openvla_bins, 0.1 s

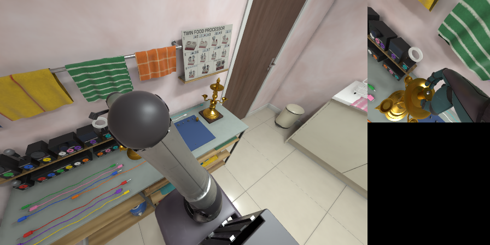R -352 -1 698, 0 68 74, -65 -56 51, 34, tips 15 22 124, 24 72 126, 6 71 125, -10 40 66, -21 39 60. Base. Camera 1655, 0 -68 -74

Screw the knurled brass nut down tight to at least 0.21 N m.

128 128 128 128 128 128 74 128 132 128 128 123 128 128 124 128 128 128 128 128 128 128 128 128 128
